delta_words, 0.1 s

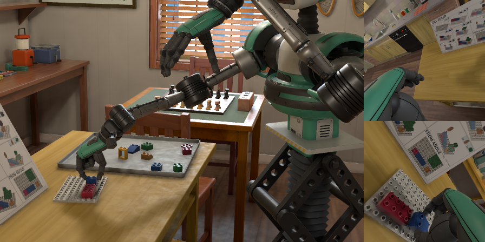R -264 594 1530, 3 97 23, -100 2 4, 15, tips 15 26 124, 15 66 125, 7 45 63, -10 43 56, -22 42 51. L 23 197 1166, 0 100 0, 96 0 28, 96, tips 15 12 123, 21 -106 124, 4 -106 125, -13 -107 122, -28 -104 102. Base. Camera 637, 0 26 97, 100 -2 0

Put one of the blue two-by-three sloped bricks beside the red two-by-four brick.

R down 1 near 1 tipaway 0 close 15t502521494i503480493m500500500r500500500l501499501 L right 0 B500500500
